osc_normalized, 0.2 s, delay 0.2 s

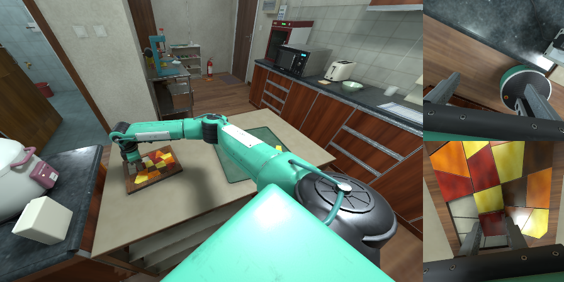R 687 -34 863, 0 0 -100, -100 8 -1, 41. L 498 465 1057, 0 0 -100, 0 -100 0, 110. Base. Head -37 42. Camera 122 -49 1428, 59 -45 -67, -61 -79 0

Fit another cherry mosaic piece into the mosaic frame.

[0.000, 0.000, 0.000, 0.000, 0.000, 0.000, 0.44, 0.000, 0.000, 0.000, 0.000, 0.000, 0.000, -1.00, 0.000, 0.000, 0.000, 0.000, 0.000]
